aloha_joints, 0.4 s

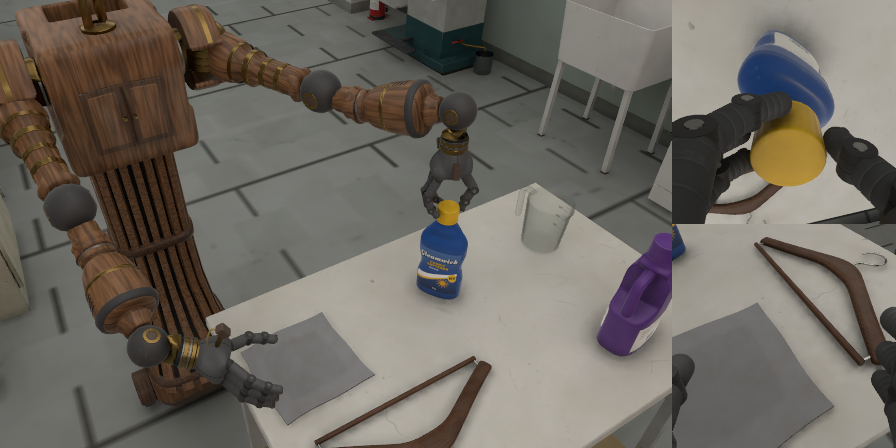R joints 63 -8 9 71 -54 -7, 806 51 131, 39 84 -39, 91 -41 3, 121, tips 0 -70 145, 23 68 147, 0 68 147, -23 68 147. L joints 78 28 24 8 -102 -142, 702 549 261, 4 -3 -100, 45 89 0, 47, tips 0 35 145, 23 -5 146, 0 -30 147, -23 -26 147. Torso joints 831. Camera 1461 -156 1049, -67 37 -64, 49 87 -2
[1.362, 0.483, 0.414, 0.140, -1.772, -2.482, 0.37, 0.000, 0.035, 0.145, 0.023, -0.005, 0.146, 0.000, -0.030, 0.147, -0.023, -0.026, 0.147, 1.104, -0.131, 0.165, 1.232, -0.944, -0.123, 0.96, 0.000, -0.070, 0.145, 0.023, 0.068, 0.147, 0.000, 0.068, 0.147, -0.023, 0.068, 0.147, 0.831]

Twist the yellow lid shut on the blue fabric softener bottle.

[1.314, 0.499, 0.550, 0.188, -1.842, -2.468, 0.83, 0.000, 0.064, 0.145, 0.023, -0.052, 0.148, 0.000, -0.059, 0.147, -0.023, -0.057, 0.147, 1.120, -0.131, 0.133, 1.245, -0.937, -0.142, 0.95, 0.000, -0.069, 0.145, 0.023, 0.068, 0.147, 0.000, 0.068, 0.147, -0.023, 0.068, 0.147, 0.831]
